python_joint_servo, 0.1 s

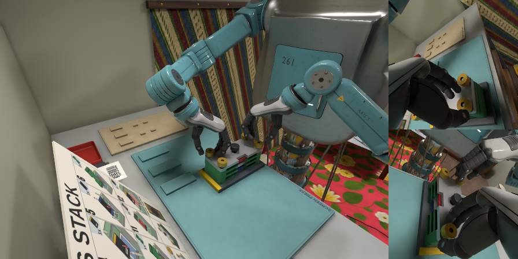R joints 69 6 -64 58 92 -101 -99, 456 -26 99, 0 1 -100, -85 53 0, 29, tips 15 25 124, 24 69 125, 6 70 125. L joints 31 26 -50 137 38 -88 8, 312 29 119, 1 0 -100, -44 90 0, 31, tips 16 -24 125, 24 -70 126, 7 -70 125. Torso joints 322. Base. Camera 752 322 443, -49 -70 -52, -82 57 0
right.servo_j([1.212, 0.109, -1.110, 1.010, 1.605, -1.760, -1.734])
right.gripper.move(0.029)
right.move_thumb(0.015, 0.025, 0.124)
right.move_index(0.024, 0.069, 0.125)
right.move_middle(0.006, 0.070, 0.125)
left.servo_j([0.537, 0.458, -0.870, 2.391, 0.659, -1.538, 0.143])
left.gripper.move(0.031)
left.move_thumb(0.016, -0.024, 0.125)
left.move_index(0.024, -0.070, 0.126)
left.move_middle(0.007, -0.070, 0.125)
torso.move(0.322)
base.move(0.000, 0.000, 0.000)

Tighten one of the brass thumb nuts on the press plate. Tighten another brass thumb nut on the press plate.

right.servo_j([1.215, 0.103, -1.114, 1.006, 1.599, -1.762, -1.731])
right.move_middle(0.006, 0.069, 0.126)
left.servo_j([0.538, 0.459, -0.869, 2.391, 0.661, -1.537, 0.142])
left.move_thumb(0.015, -0.023, 0.125)
left.move_middle(0.007, -0.071, 0.125)
